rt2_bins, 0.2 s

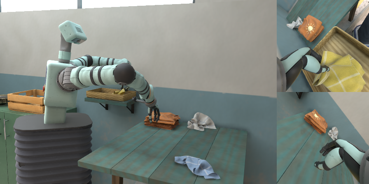R 499 -218 934, 0 0 -100, 83 55 0, 31, tips 13 18 105, 18 61 105, 3 61 106. L 492 364 1010, -37 36 -85, -61 59 52, 0, tips 12 -29 106, 18 -41 105, 4 -41 106. Base. Camera -67 -1502 1324, 34 93 -16, 94 -34 3

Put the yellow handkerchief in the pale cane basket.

0 128 128 128 128 128 128 159 128 128 128 128 128 128 128 128 128 130 126 124 126 125 128 255 128 128 128 128 128 128 128 128 128 128 128 128
